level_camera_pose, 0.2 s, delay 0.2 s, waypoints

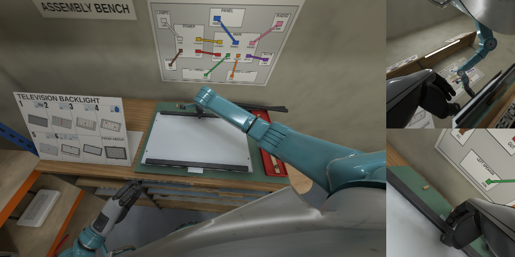R 33 546 526, -1 100 1, 6 -1 100, 25, tips 14 27 124, 21 67 125, 4 67 125. L -179 502 135, 43 50 75, -25 87 -44, 18, tips 15 -31 124, 21 -64 125, 4 -63 125. Base. Head -20 52. Camera 613, 0 79 62, 100 0 0
R508637381499600501506499600025t500500500i500500500m500500500 L455625284543550575475587456018t500500500i500500500m500500500 B500500500 E500500

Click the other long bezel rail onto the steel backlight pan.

R508633381499600501506499600027t500497500 L455625284543550575475587456017 E501500
